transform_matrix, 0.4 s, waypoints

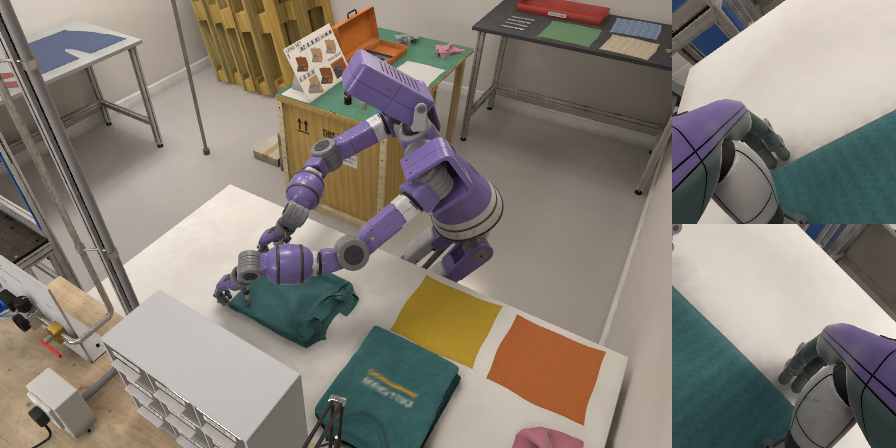R 557 114 826, -10 4 -99, 92 -38 -10, 56, tips 15 11 124, 21 82 125, 4 82 125, -13 83 122. L 673 289 827, -9 5 -100, -88 47 10, 56, tips 15 -11 124, 21 -82 125, 4 -83 125, -13 -83 122. Base. Camera 429 1349 2067, -5 -74 -67, -100 8 -2
right matrix: 0.379 0.920 -0.097 0.557 0.925 -0.377 0.038 0.114 -0.001 -0.104 -0.995 0.826; gripper: 0.056; thumb: 0.015 0.011 0.124; index: 0.021 0.082 0.125; middle: 0.004 0.082 0.125; ring: -0.013 0.083 0.122
left matrix: -0.474 -0.876 -0.088 0.673 -0.880 0.472 0.048 0.289 0.000 0.100 -0.995 0.827; gripper: 0.056; thumb: 0.015 -0.011 0.124; index: 0.021 -0.082 0.125; middle: 0.004 -0.083 0.125; ring: -0.013 -0.083 0.122
base: 0.000 0.000 0.000

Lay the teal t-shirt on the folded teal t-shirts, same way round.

right matrix: 0.380 0.920 -0.093 0.557 0.925 -0.377 0.039 0.114 0.001 -0.101 -0.995 0.814; thumb: 0.015 0.012 0.124; middle: 0.004 0.083 0.125
left matrix: -0.474 -0.876 -0.092 0.673 -0.881 0.471 0.051 0.289 -0.002 0.105 -0.994 0.814; gripper: 0.057
